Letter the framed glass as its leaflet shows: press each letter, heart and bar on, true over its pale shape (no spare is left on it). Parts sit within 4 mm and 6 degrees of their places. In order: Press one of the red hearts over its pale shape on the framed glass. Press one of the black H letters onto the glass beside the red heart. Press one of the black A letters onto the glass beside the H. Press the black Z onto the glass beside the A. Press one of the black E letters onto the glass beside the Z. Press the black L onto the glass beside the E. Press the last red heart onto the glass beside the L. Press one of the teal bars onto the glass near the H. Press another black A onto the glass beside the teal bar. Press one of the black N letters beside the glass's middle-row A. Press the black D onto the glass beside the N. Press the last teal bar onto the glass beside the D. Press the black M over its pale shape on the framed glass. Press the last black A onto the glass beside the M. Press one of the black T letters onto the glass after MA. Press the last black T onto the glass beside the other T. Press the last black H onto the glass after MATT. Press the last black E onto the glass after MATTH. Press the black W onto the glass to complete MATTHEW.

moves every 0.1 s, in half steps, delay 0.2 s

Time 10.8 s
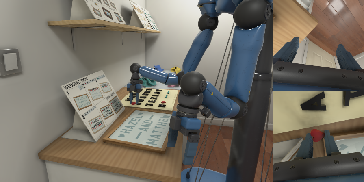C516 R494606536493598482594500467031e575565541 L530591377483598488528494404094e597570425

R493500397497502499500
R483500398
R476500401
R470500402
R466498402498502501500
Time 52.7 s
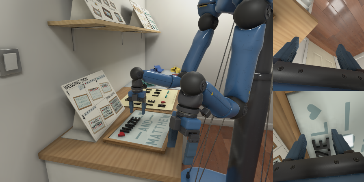C516 R500606501500600500593500464063e572563525 L530591377483598489528494404094e597570425

R538500603
R538500603
R538502603500498500500
R538502603
R538500603502498499500
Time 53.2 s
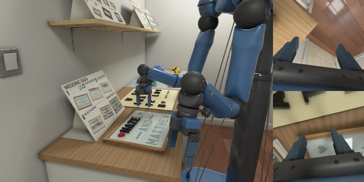C516 R510606529500600500594500465063e586568536 L530591377483598488528494404094e597570425

R538500603
R538500603502498499500
R538500603
R538500603502498499500
R539500605
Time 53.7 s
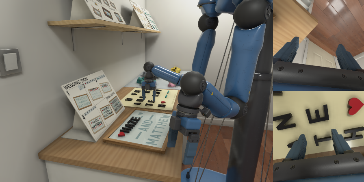C516 R521606558500600500594500467063e595570541 L530591377483598488528494404094e597570425

R539500605
R536502604502498499500
R534504598
R531506589
R523508568
